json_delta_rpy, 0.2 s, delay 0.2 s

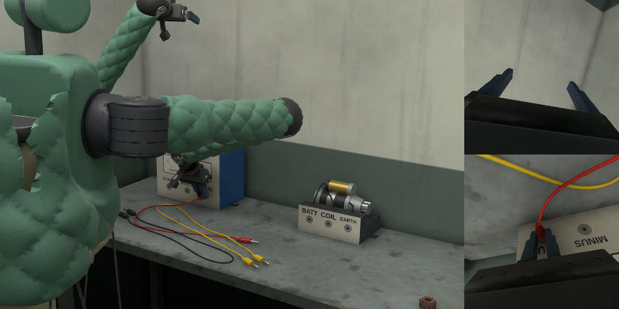R 919 -65 57, 49 -13 -86, 26 96 0, 16. L 848 -18 673, 95 -2 -32, 2 100 0, 110. Base. Camera -1237 -912 867, 91 31 -28, 32 -95 0

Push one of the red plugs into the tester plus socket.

{"right": {"grip": 0.27}, "left": {"position": {"x": -0.5, "y": 0.1, "z": 0.3}}, "base": {"forward": -0.3, "left": 0.1, "turn_left": 0.0}}
